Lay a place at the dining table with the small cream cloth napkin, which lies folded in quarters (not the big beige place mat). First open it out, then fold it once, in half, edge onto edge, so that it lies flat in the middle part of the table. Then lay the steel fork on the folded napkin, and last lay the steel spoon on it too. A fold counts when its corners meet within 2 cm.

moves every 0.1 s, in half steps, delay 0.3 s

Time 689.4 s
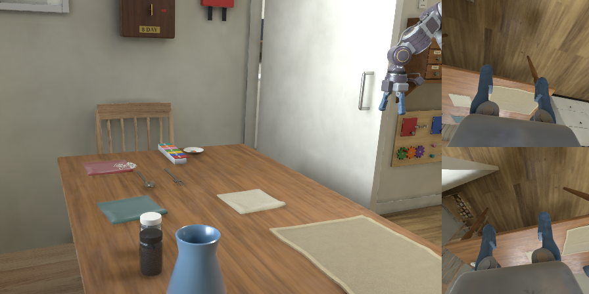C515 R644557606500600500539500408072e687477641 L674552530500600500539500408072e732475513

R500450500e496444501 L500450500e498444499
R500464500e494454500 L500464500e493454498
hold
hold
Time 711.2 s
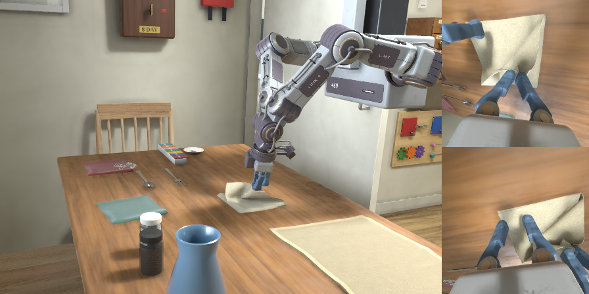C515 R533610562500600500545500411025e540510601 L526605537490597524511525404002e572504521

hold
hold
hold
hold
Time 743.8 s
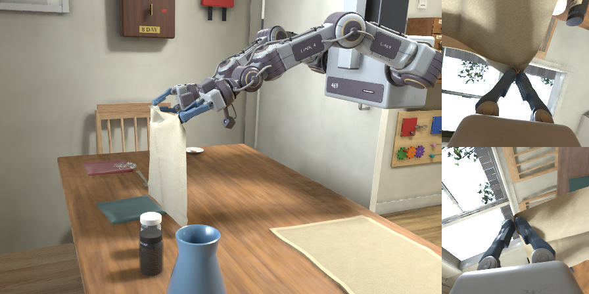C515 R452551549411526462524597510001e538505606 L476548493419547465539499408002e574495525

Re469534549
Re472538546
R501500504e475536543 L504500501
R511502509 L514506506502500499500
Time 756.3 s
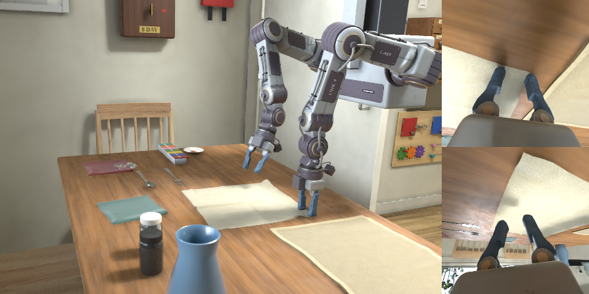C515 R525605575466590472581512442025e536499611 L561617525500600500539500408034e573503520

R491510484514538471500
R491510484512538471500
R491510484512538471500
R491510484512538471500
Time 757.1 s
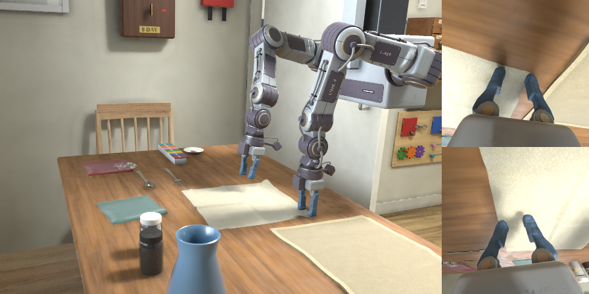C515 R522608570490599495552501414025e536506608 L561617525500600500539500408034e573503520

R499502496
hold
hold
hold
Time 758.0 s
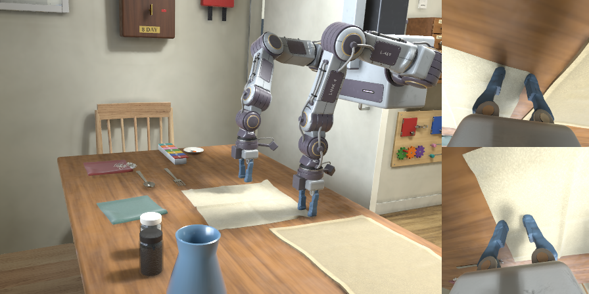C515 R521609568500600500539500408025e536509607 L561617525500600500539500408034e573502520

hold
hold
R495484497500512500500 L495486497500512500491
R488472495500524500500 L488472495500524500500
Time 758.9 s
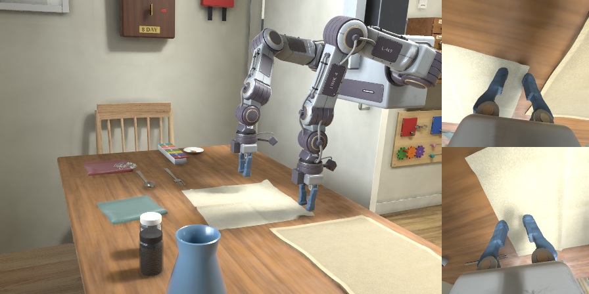C515 R519604568500600500527500404025e536506608 L559612524500600500527500404025e574497522

R485504505500550500500 L468496484500550500500
R483506505500550500500 L466496483500550500500
R485508505500550500500 L466496483500550500500
R485508505500550500500 L466496483500550500500
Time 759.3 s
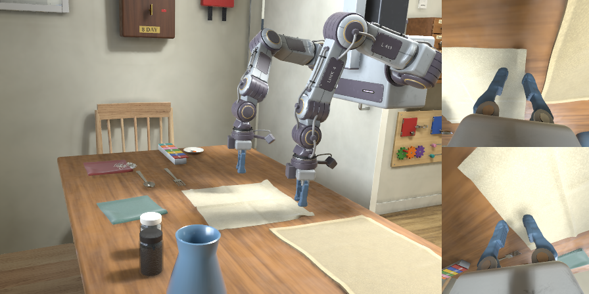C515 R517602568500600500499500400025e535508610 L554609522500600500500500400025e574496524

R483508505500550500500 L466498483500550500500
R483508505500550500500 L466498483500552500500
R485508505500550500500 L466498483501552502500
R485508505500550500500 L466498483501550502500
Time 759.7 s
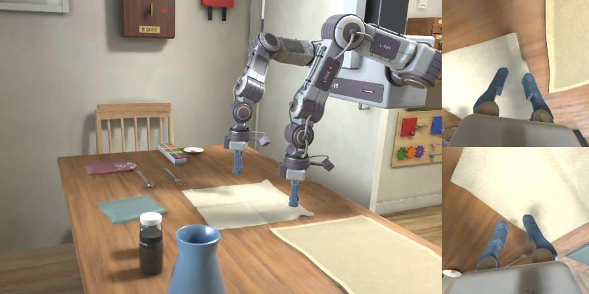C515 R514604569500600500472500404025e534511610 L549609519500600500473500404025e573498525

R485508505500550500500 L466498483500550500500
R485508505500550500500 L466496483498550501500
R483508505500552500500 L466498483498550501500
R483510507500552500500 L466498483500550500500
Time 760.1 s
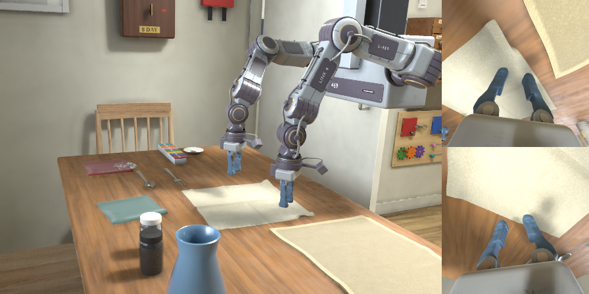C515 R511605570500600500447500415025e533514611 L544609517500600500447500415025e572500526

R483508505500550500500 L466498483500550500500
R485508505500550500500 L466496483500550500500
R485508505500548500500 L468496482501550502500
R487506506500542500500 L473498485501542502500
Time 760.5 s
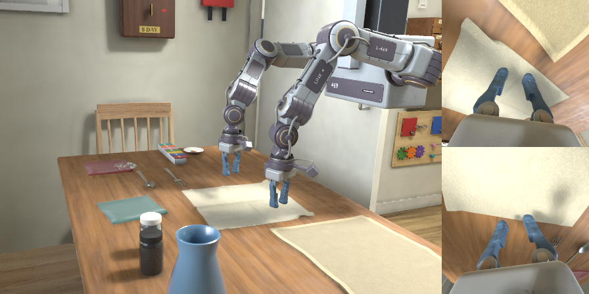C515 R509606571500600500425500434025e533517612 L538608514500600500426500433025e571503527

R490506503500534500500 L478498490500534500500
L486500494500522500500
R496502501
R500500500500504500500 L497500497
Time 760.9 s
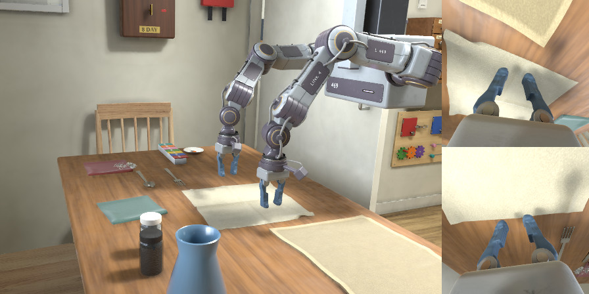C515 R507607571500600500411500455025e533519612 L533608511500600500411500455025e570506527

R500500500
hold
hold
R504518501500504500500 L496518499500504500500
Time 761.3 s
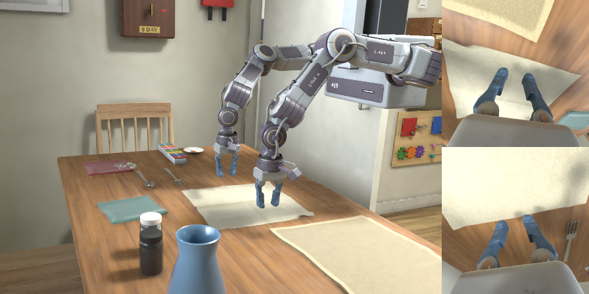C515 R506608572500600500408500461025e533520612 L532608511500600500408500461025e570506527

R511536503500508500500 L494536500500506500500
R514546504500510500500 L494546500500508500500
R511546503 L494546500500508500500
R509540502 L496540499
R504532501 L498534499
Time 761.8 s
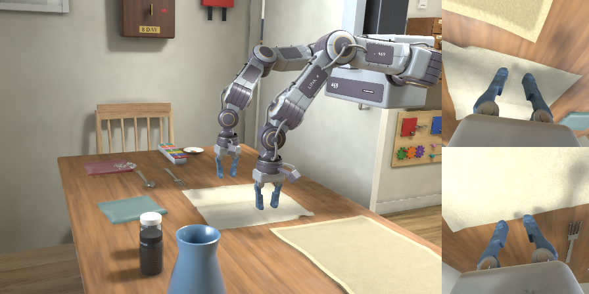C515 R507611572500600500407500463025e533523612 L531611511500600500407501463025e570511527

R502522501501502502500
L500512500
R500504500
R500502500500500500500
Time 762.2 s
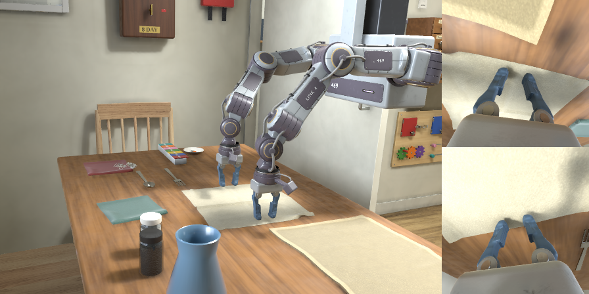C515 R508617572500600500406500466025e534527611 L530617510501600500406501466025e570516526

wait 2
R500502500500500500490 L500504500500500500490
R500502500500500500490 L500504500500500500490
R500502500500500500490 L502504499500500500490
R500502500500500500491 L502502501500500500491
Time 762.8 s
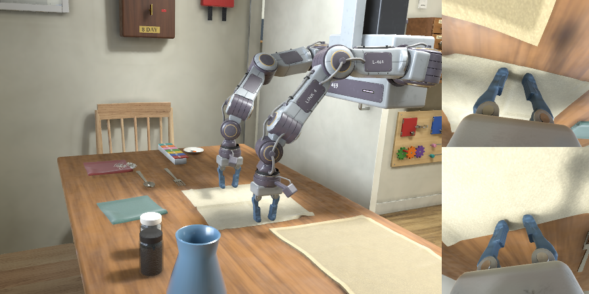C515 R508618572500600500406500466025e534527611 L530618510500600500406500466025e570516526

R502502499500500500493 L502502501500500500493
R502502499500500500495 L502502501500500500493
R500500500 L500502500500500500495
L500500500
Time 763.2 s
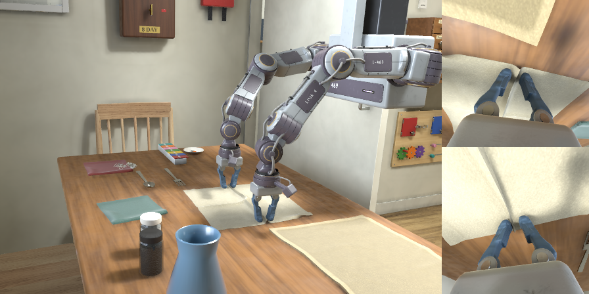C515 R508618572500600500406500466007e534527610 L530618510500600500406500466012e570517526

hold
hold
hold
hold
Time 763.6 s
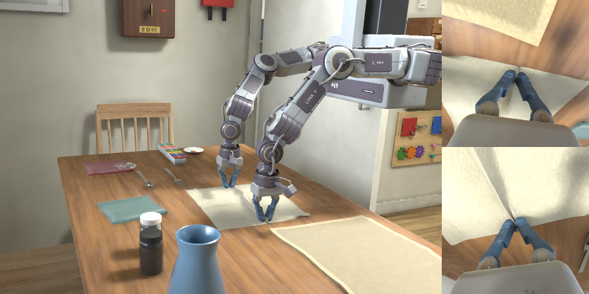C515 R508618572500600500406500466001e534527610 L530618510500600500406500466002e570517526

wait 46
R500484500 L500484500
R499468498 L498468501
R494452495497500505500 L494450500497500505500
R488440495495498512500 L487440498495498512500
R479426492491496519500 L479428494492498521500
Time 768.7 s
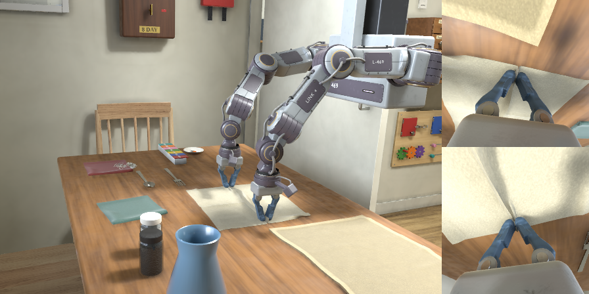C515 R508616572500600500406500466001e534525611 L530616510500600500406500466002e570515526

R467414489488496529500 L470416490490496528500e514418511
R460406485485494534500e485436540 L464406486487494533500e521412506
R455402482484494538500e489438539 L460400485484494536500e526412503
R448404480485494540500e495444533 L453404483484494538500e526426505
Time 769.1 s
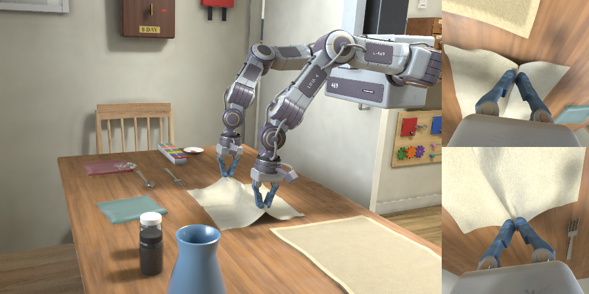C515 R505605571491599496407490465001e531517616 L528605510490599496407490465002e570504529

R439410476485494540500 L444410479485496540500e523442499
R427426472486496536500 L432428476484496536500e516468491
R418442470487498533500 L425442472485498534500e505490490
R411460468488500531500 L420458470486498531500
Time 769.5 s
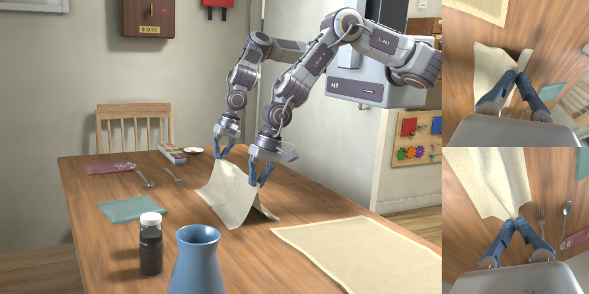C515 R497590568470595487413468464001e529507621 L520590507470595488413468464002e574492529

R409468467488500529500 L418468468488500529500
R413476467487500527500 L420476470489500526500
R420480470488500524500 L427480474490500524500
R434484476491500519500 L441484478491500519500
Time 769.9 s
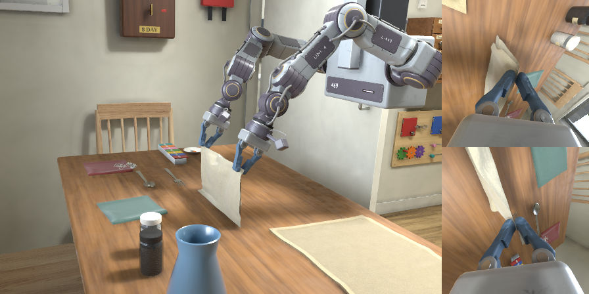C515 R484582563455587481420451466001e530506620 L508582503455587481420451466002e575492528

R450488479494500514500 L456488484494500514500
R467492489497500509500 L472492490
L484498496497500505500
hold
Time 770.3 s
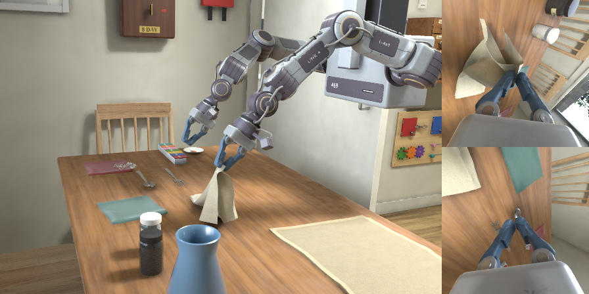C515 R472579559445580477426441469001e531509616 L498579499445580477426440468002e573496527

L498500501
hold
hold
hold
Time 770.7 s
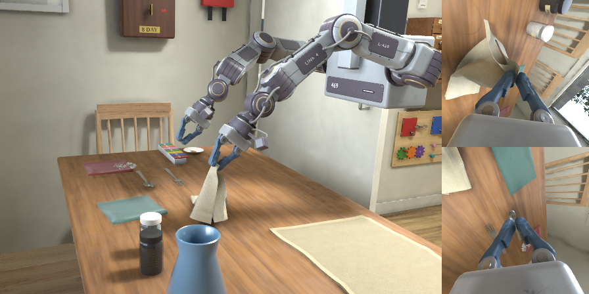C515 R470579558444579476427439469001e532510615 L496579498444579476427439469002e573498527

hold
hold
hold
hold
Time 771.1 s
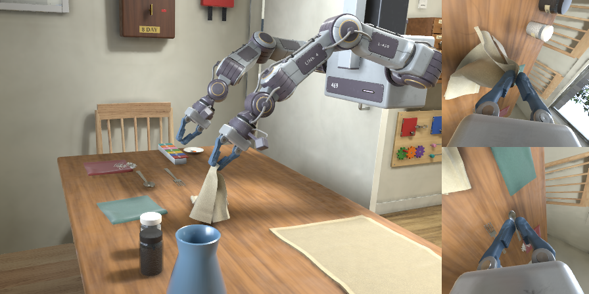C515 R470579558444579476427439469001e532510615 L496579498443579476428438469002e573497527

hold
hold
hold
hold
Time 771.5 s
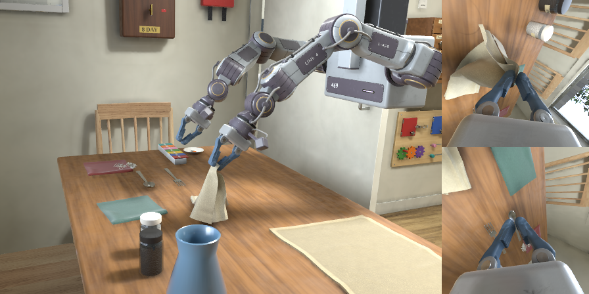C515 R470579558444579476427439469001e532510615 L496579498443579476428438469002e573497527

hold
hold
R501502504 L499500502 B501501501
R503502510 L500500508500502500500 B502501503
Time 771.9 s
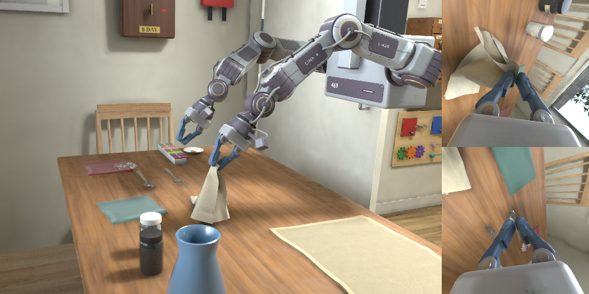C515 R470579558444579476427439469001e532510615 L496579498443579476428438469002e573497527

R505500517500502500500 L501500516500504500500 B505501505
R509500529500504500500 L502500527 B507501508
R511500538500506500500 L500500535500506500500 B509502510
R514500548500506500500 L502500541500506500500 B511502512
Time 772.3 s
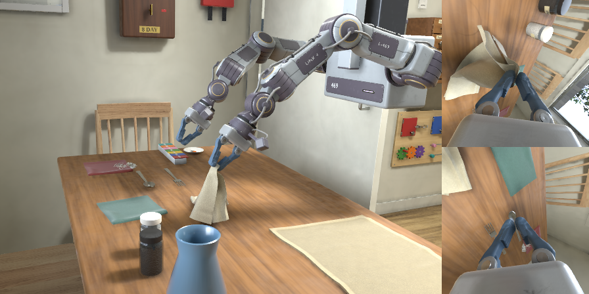C515 R470579558444579476427439469001e530509615 L496579498443579476428438469002e572497527

R518500555500508500500 L502500549500508500500 B513502514
R518500561500508500500 L501500554500508500500 B514503515
R522498567500508500500 L503500558500508500500 B514503516
R524500568500508500500 L506500561500508500500 B515503516
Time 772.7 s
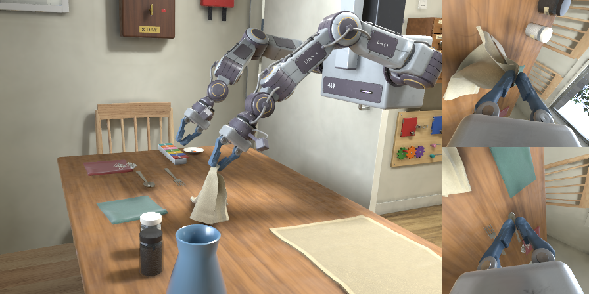C515 R470579557443579476428439469001e523506616 L496579497443579475428438469002e571496525

R524500572500510500500 L505500565500510500500 B515503517
R522500573500510500500 L502500564500510500500 B515503517
R523500570500510500500 L504500562500510500500 B515503516
R522502568500510500500 L503502560502508499500 B514503515
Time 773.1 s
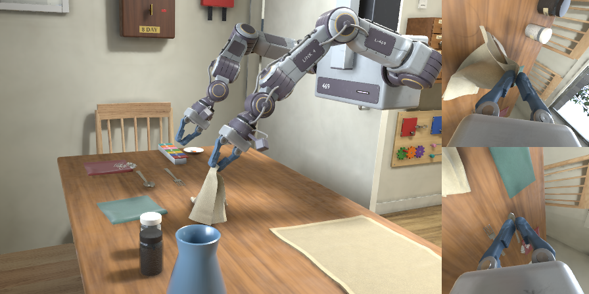C515 R470579556443579475428438469001e515502616 L495579497443579475428438469002e569493524

R519500563500508500500 L502500556500508500500 B513502514
R519502557501508498500 L503500551500508500500 B512502513
R515500550 L503500545 B510502511
R513500542500506500500 L503500537500506500500 B508502509
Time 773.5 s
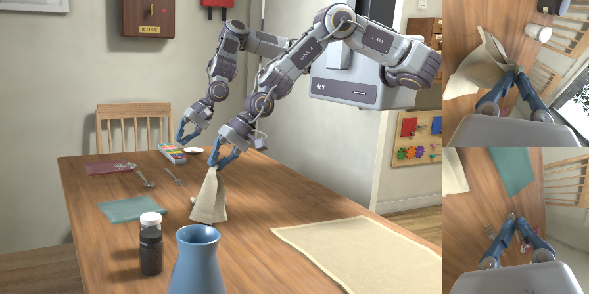C515 R470579557443578475428438469001e507500616 L495579497443579475428438469002e567491523

R512502532500504500500 L502502529 B506501506
R509500522 L502500520 B503501504
R504500513
L502500506
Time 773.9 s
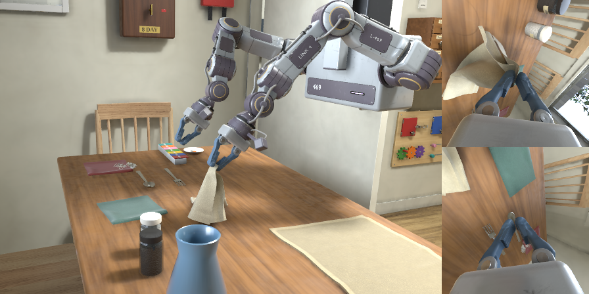C515 R470579557443579476428438469001e503499617 L495579498443579476428438469002e566490523

hold
hold
hold
hold
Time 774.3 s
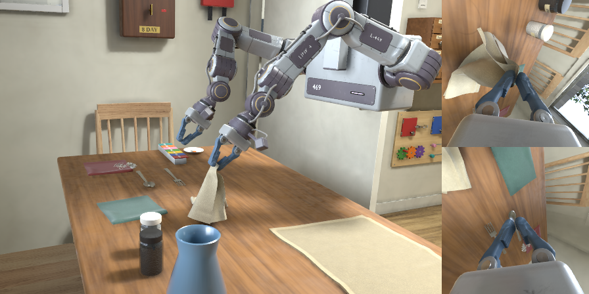C515 R471579559443579476428438469001e503499617 L496579499443579476428438469002e566490524

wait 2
R504514493502502491524
R509530483506504484500
R517550472510508472500
R523564464512510463500
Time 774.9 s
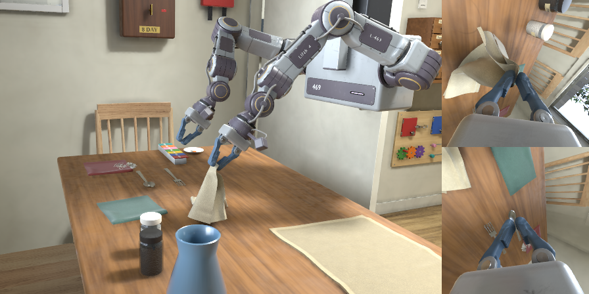C515 R470579559443579476427438469001e503499617 L495579499443579476428438469002e566490524

R525572459513512459500
R527576457514514456500
R527576457514514454500
R527576457515514454500
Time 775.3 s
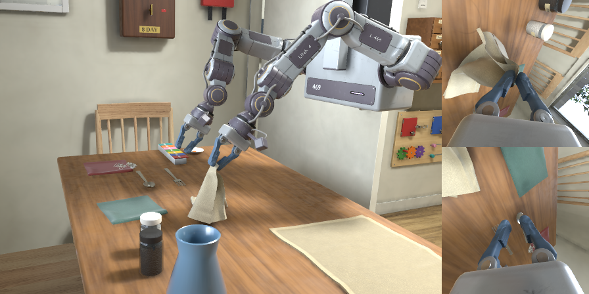C515 R473587554455588482418452470024e503504608 L495579499443579476428438469002e566490524

R527576457514512454500
R527574459514512456500
R525562463512510463500
R520546469508508471500
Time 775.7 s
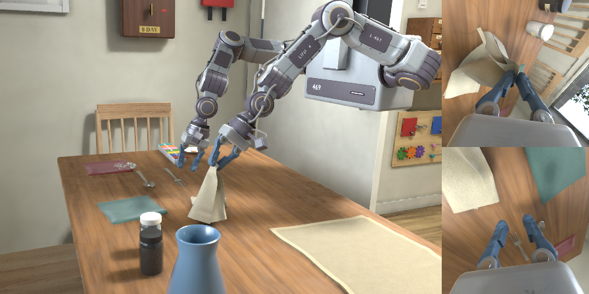C515 R477599548478597493406477474025e506514594 L495579499443579476428438469002e566490524

R512526478503506482500
hold
hold
hold
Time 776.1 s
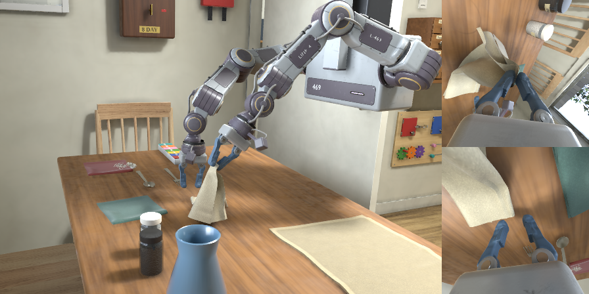C515 R480609542498600500402498478025e516527580 L496579499443579476428438469002e566490524

hold
hold
R498514499
R497526497
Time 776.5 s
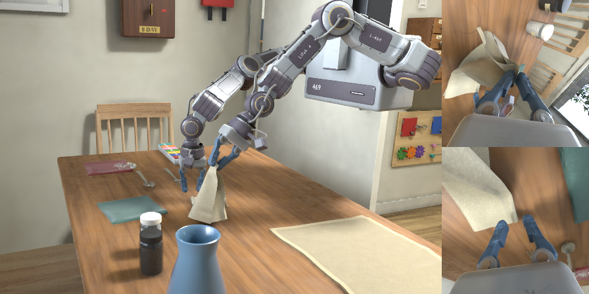C515 R481610541500600500402500479025e517528579 L495579499443579476428438469002e566490524

R499534496
R499532496
R499528496
R499524498
R499516498
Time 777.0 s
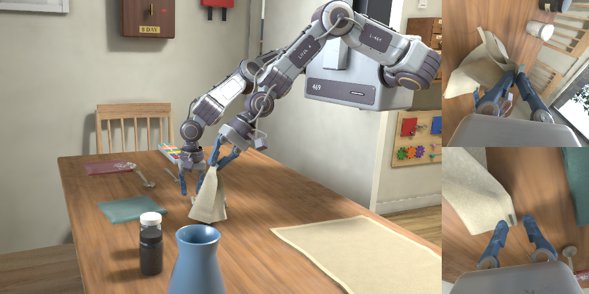C515 R481614541500600500402500479025e520533578 L496579499443579476428438469002e566490524

hold
hold
hold
hold
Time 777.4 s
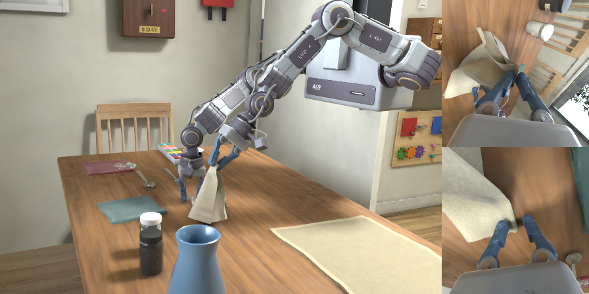C515 R481617540500600500402500479025e522537577 L496579499443579476428438469002e566490524

R500502500500500500475
hold
hold
hold
hold
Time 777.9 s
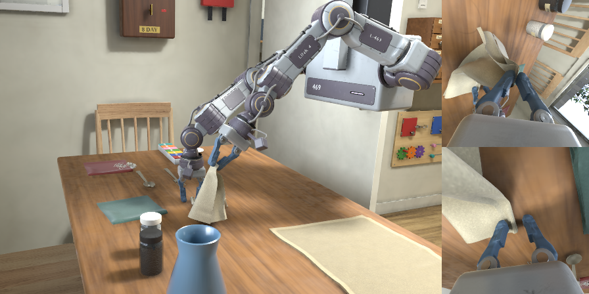C515 R480617540500600500402500479024e522537577 L495579499443579476428438469002e566490524

hold
hold
hold
hold
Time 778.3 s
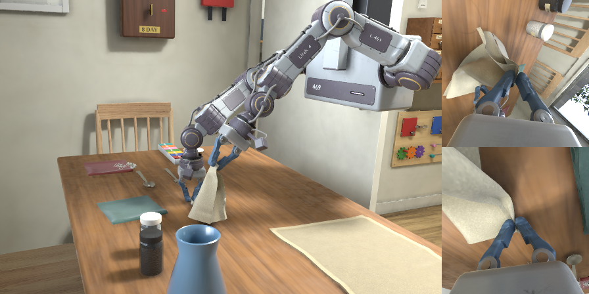C515 R480618540500600500402500479002e522537577 L495579499443579476428438469002e566490524

hold
hold
hold
hold
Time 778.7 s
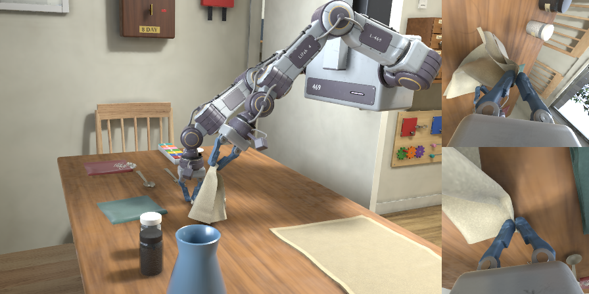C515 R480618540500600500402500479001e522537577 L495579499443579476428438469002e566490524

hold
hold
hold
hold
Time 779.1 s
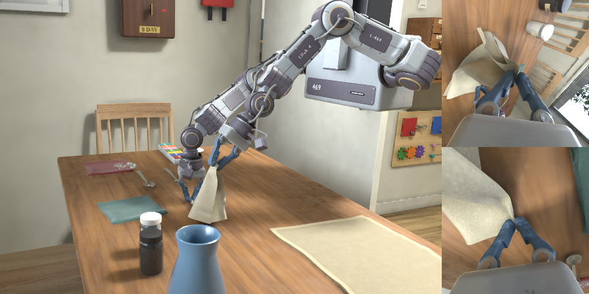C515 R480618540500600500402500479001e522537577 L495579499443579476428438469002e566490524

hold
hold
hold
hold
hold
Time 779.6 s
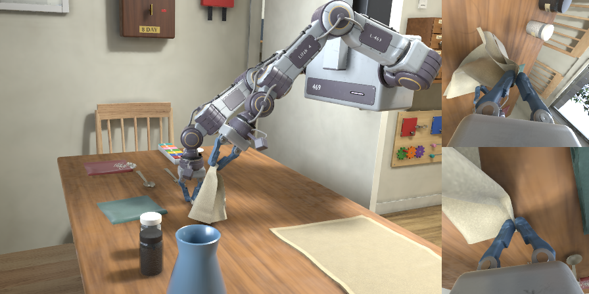C515 R480618540500600500402500479001e522537577 L495579499443579476428438469002e566490524

hold
hold
hold
hold
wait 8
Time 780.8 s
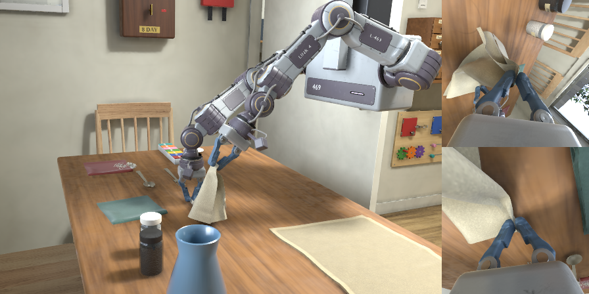C515 R480618540500600500402500479001e522537577 L495579499443579476428438469002e566490524

hold
hold
hold
hold
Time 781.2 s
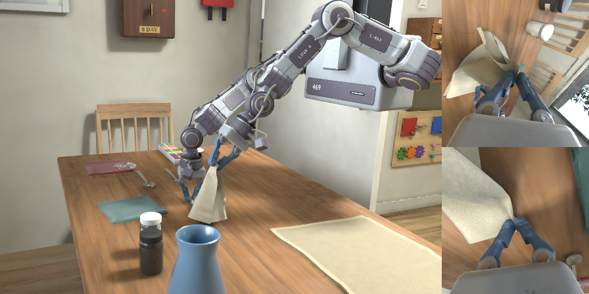C515 R480618540500600500402500479001e522537577 L495579499443579476428438469002e566490524

hold
hold
hold
hold
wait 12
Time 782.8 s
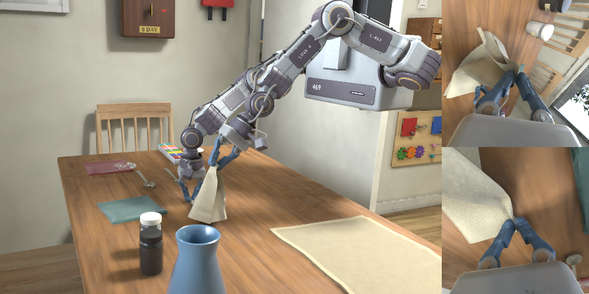C515 R480618540500600500402500479001e522537577 L495579499443579476428438469002e566490524

hold
hold
hold
hold
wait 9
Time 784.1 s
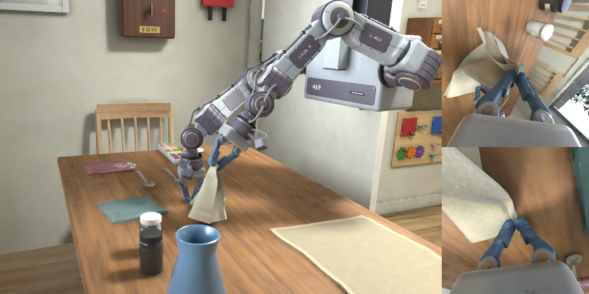C515 R480618540500600500402500479001e522537577 L495579499443579476428438469002e566490524

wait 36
R500498500
R499486504 L498500499
R496472507 L496500499e499502490
R493458511 L493500498e500502485
R491450513501500502500 L493500496e501504481
R486444517497496509500 L490500495e501506481
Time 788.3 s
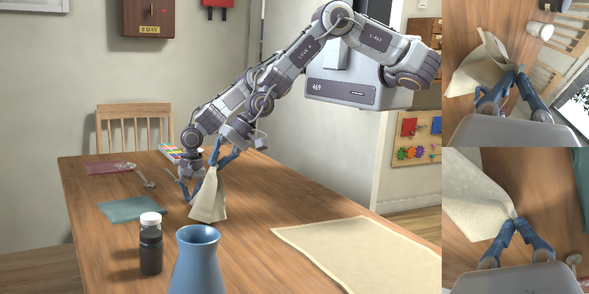C515 R480617541500600500402500479001e521535577 L495579499443579476428438469002e566490523

R479436521494492521500e430430575 L488500495e499508482
R469424524489488533500 L486500496e499508482
R462412526485486540500 L484500494e499510482
R460410527482486545500 L483500492e499512482
